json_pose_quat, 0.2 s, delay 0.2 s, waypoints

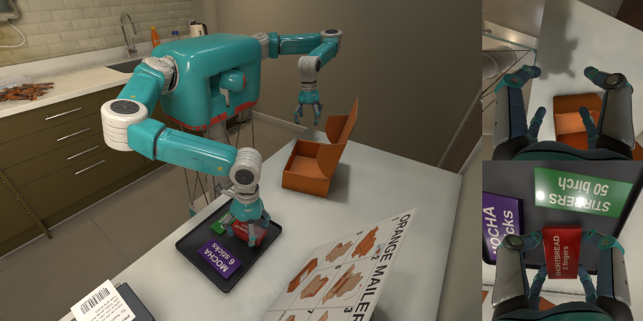R 515 -372 842, 0 0 -100, 60 80 -1, 70, tips 0 -43 123, 40 0 123, 0 41 123, -41 0 123. L 383 183 926, 11 4 -99, 45 89 9, 86, tips 0 49 123, 50 0 123, 0 -50 123, -49 0 123. Base. Camera 795 -690 1377, -55 60 -58, 75 66 -3
{"right": {"position": [0.515, -0.372, 0.842], "rotation": [0.001, -0.315, -0.949, 0.003], "gripper": 0.070, "thumb": [0.000, -0.043, 0.123], "index": [0.040, 0.000, 0.123], "middle": [0.000, 0.041, 0.123], "ring": [-0.041, 0.000, 0.123]}, "left": {"position": [0.383, 0.183, 0.926], "rotation": [0.046, 0.236, 0.970, 0.034], "gripper": 0.086, "thumb": [0.000, 0.049, 0.123], "index": [0.050, 0.000, 0.123], "middle": [0.000, -0.050, 0.123], "ring": [-0.049, 0.000, 0.123]}, "base": [0.000, 0.000, 0.000]}

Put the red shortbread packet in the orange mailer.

{"right": {"position": [0.491, -0.283, 0.899], "rotation": [0.005, -0.311, -0.950, 0.001], "gripper": 0.055, "thumb": [0.000, -0.035, 0.122], "index": [0.027, -0.002, 0.121], "middle": [-0.002, 0.026, 0.120], "ring": [-0.024, -0.002, 0.119]}, "left": {"index": [0.049, 0.000, 0.123], "middle": [0.000, -0.050, 0.124], "ring": [-0.050, 0.000, 0.124]}, "base": [0.000, 0.000, 0.001]}
